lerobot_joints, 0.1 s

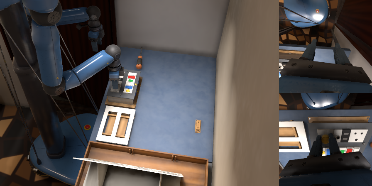R joints -34 -13 110 0 -98 39, 306 -63 921, 0 0 -100, 9 100 0, 23. L joints 3 -36 130 0 -94 -24, 216 223 948, 0 0 -100, 36 93 0, 53. Torso joints 833. Base. Camera 319 -1262 2214, 6 66 -75, 100 -9 0
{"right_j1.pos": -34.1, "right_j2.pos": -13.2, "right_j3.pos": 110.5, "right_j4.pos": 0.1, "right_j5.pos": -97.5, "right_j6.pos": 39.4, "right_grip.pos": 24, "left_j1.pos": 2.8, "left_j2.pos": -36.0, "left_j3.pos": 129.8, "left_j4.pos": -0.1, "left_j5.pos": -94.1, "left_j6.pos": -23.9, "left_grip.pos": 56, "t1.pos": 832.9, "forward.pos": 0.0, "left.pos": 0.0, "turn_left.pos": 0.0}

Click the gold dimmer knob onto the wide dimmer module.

{"right_j1.pos": -34.3, "right_j2.pos": -13.1, "right_j3.pos": 109.4, "right_j4.pos": 0.0, "right_j5.pos": -96.5, "right_j6.pos": 39.5, "right_grip.pos": 15, "left_j1.pos": 2.8, "left_j2.pos": -36.0, "left_j3.pos": 129.8, "left_j4.pos": -0.1, "left_j5.pos": -94.1, "left_j6.pos": -23.9, "left_grip.pos": 56, "t1.pos": 832.9, "forward.pos": -0.1, "left.pos": 0.0, "turn_left.pos": 0.0}
